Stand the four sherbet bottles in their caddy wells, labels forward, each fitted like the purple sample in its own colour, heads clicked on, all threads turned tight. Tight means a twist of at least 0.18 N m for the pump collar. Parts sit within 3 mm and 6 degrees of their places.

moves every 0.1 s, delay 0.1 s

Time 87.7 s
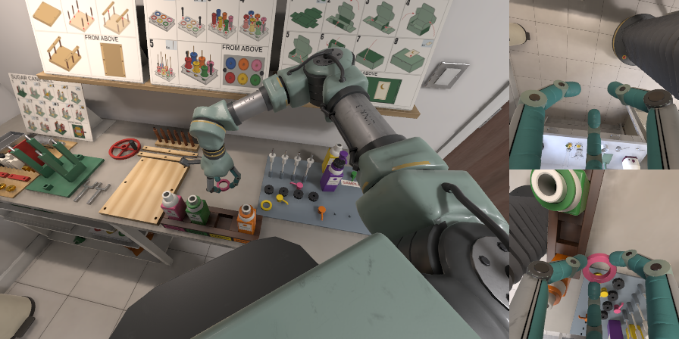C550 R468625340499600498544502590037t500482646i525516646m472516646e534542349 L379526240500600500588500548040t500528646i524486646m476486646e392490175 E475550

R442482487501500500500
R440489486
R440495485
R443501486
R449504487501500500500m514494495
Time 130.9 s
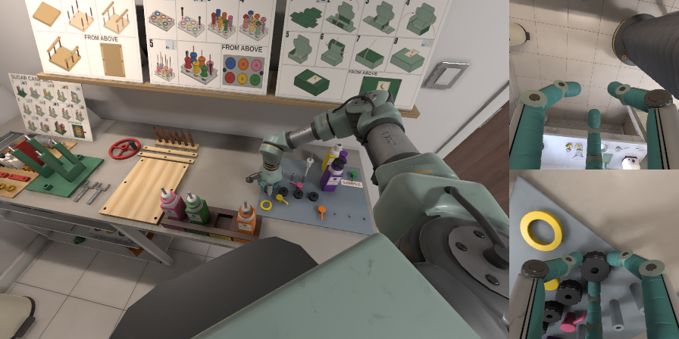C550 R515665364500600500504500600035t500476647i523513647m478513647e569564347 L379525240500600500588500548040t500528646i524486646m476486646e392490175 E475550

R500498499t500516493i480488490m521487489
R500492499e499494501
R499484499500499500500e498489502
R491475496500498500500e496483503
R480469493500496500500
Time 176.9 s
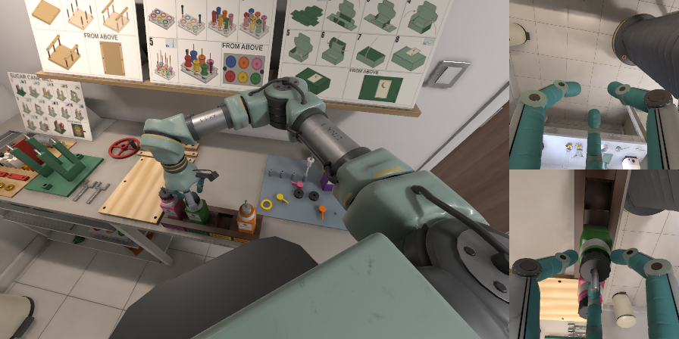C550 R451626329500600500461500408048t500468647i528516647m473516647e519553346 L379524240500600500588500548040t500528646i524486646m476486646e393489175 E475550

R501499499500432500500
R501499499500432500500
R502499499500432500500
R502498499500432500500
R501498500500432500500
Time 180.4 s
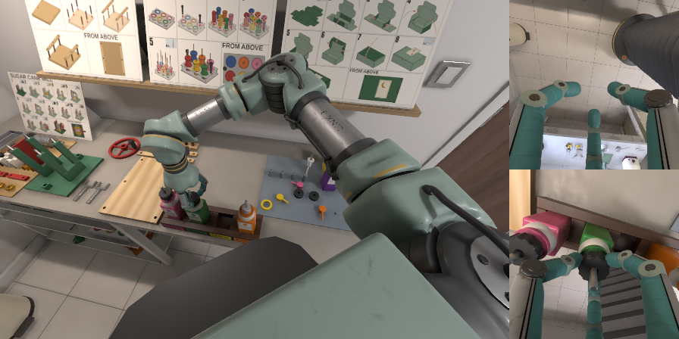C550 R451626329500600500587500450033t500475646i521512646m479512646e517545345 L379524240500600500588500548040t500528646i524486646m476486646e393489175 E475550

R502499499500563500500t500523489i472484483m525484484
R502499499500558500500t500519492i477487488m521486488
R501498499500551500500
R501499499500541500500i477487487
R501499500500533500500
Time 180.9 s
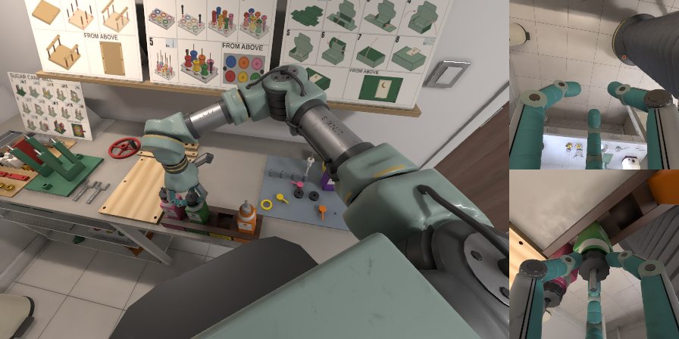C550 R451626329500600500507500400033t500475646i521512646m479512646e518551345 L379524240500600500588500548040t500528646i524486646m476486646e393489175 E475550

R502499500500528500500
R502498500500526500500
R502498499500525500500
R502499499500525500500
R502499499500526500500
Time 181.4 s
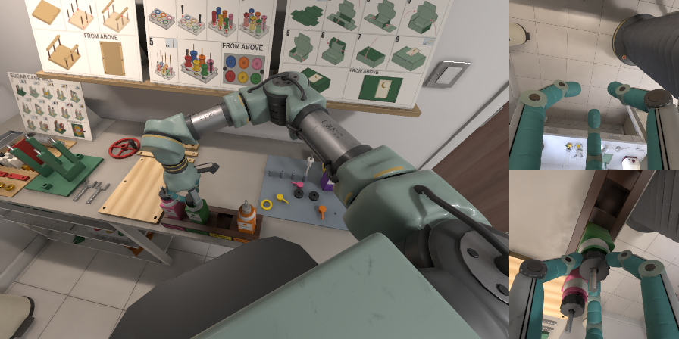C550 R451626329500600500465500406033t500475646i521512646m479512646e519553345 L379524240500600500588500548040t500528646i524486646m476486646e393489175 E475550

R502499499500526500500
R501499500500526500500
R501499500500525500500t500520491i475486486m522485487
R502499500500525500500t500523489i472485483m524482484
R502499499500524500500t500525487i468484480m526480481
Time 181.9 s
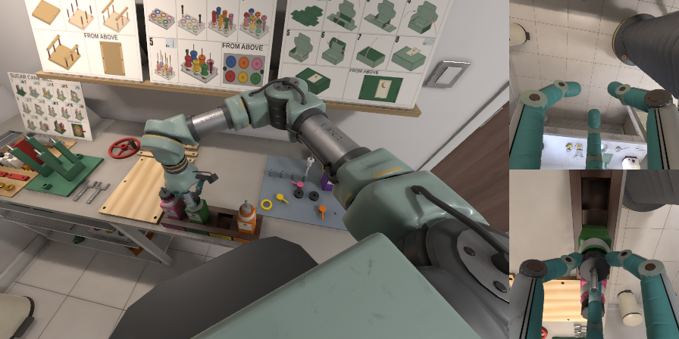C550 R451626329500600500434500424033t500475646i522511646m480513646e519556345 L379524240500600500588500548040t500528646i524486646m476486646e393489175 E475550

R502498499500520500500t500526487i466485479m526479481
R502498499500515500500m525478481
R502499499500498500500i465487479
hold
Ri464488479m523476482
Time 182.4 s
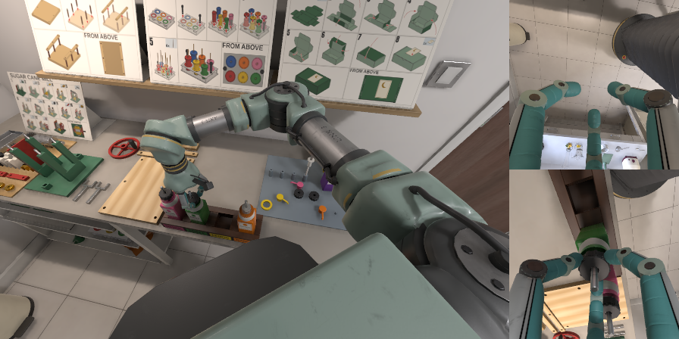C550 R451626329500600500420500440032t500476646i523509646m482514645e519557345 L379524240500600500588500548040t500528646i524486646m476486646e393489175 E475550

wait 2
Rt500521490i472487484m522483486
Rt500508497i488496496m508492496
Rt500499500i500501500m499500500
Rt500498500i501501500m498500500
Rt500497500i502502500m498501500
R501499500t500496500i503502500m497501500
Rt500496500i503503500m495501500
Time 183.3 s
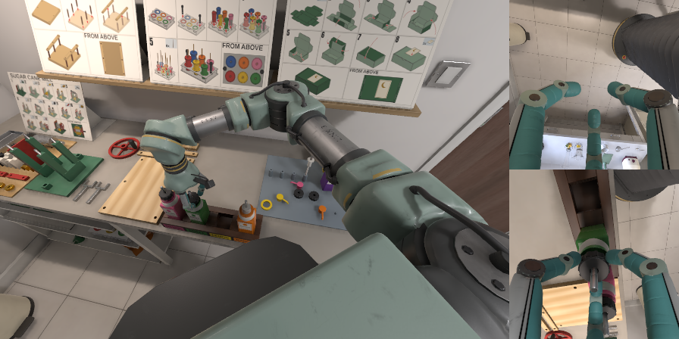C550 R451626329500600500422500438039t500472646i525512647m479516646e519557345 L379524240500600500588500548040t500528646i524486646m476486646e393489175 E475550

Ri502503500m494501500
Ri501503500m495500501
Rt500499500m498500501
R501498499
R501493499
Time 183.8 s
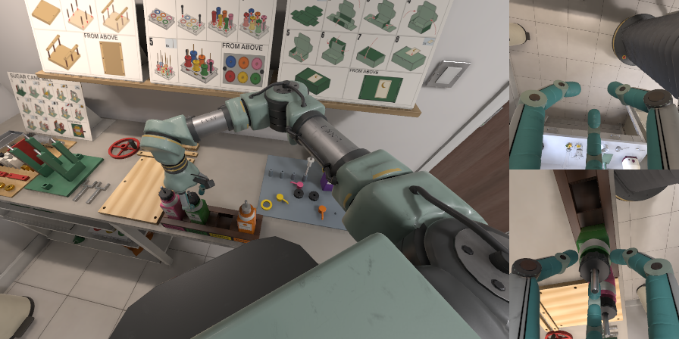C550 R451626329500600500421500438048t500468646i528515647m472516647e519557345 L379524240500600500588500548040t500528646i524486646m476486646e393489175 E475550

R502485499t500496500i503502500m497501500
R502475500t500488500i510506500m490506500
R504468500t500486500i512508500m487507500
R514469504501499501500
R526475508502497501500
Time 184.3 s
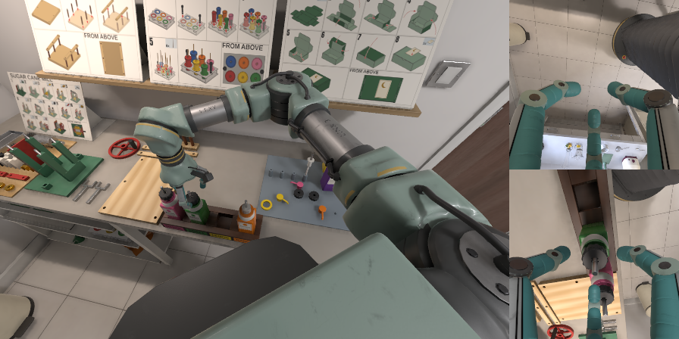C550 R452617329500600500422500438073t500455646i538522647m462522647e521551346 L379524240500600500588500548040t500528646i524486646m476486646e393489175 E475550

R542482513503495501500
R554487517504493501500
R561491518505492501500i501500500
R564493518506492501500
R564493517506492501500
